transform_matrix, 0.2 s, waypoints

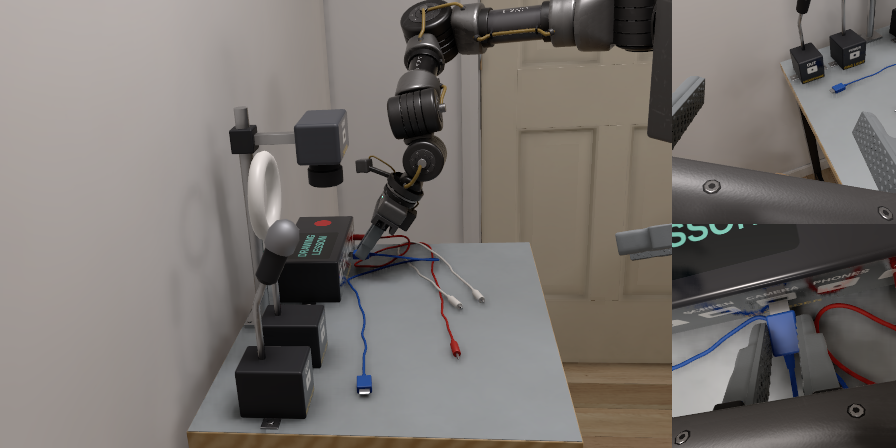R 536 -431 52, 49 -29 -82, -52 -86 0, 20. L 523 218 282, 71 -66 -25, -69 -59 -42, 110. Camera 1039 743 578, -34 -88 -35, -92 38 -7
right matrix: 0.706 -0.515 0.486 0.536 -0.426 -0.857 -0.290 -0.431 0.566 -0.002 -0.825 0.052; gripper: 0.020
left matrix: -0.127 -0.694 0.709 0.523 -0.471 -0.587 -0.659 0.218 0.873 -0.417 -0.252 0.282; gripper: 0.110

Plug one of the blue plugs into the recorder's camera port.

right matrix: 0.706 -0.515 0.486 0.540 -0.426 -0.857 -0.290 -0.433 0.566 -0.002 -0.824 0.052; gripper: 0.000
left matrix: -0.127 -0.693 0.710 0.523 -0.471 -0.588 -0.658 0.219 0.873 -0.417 -0.252 0.282
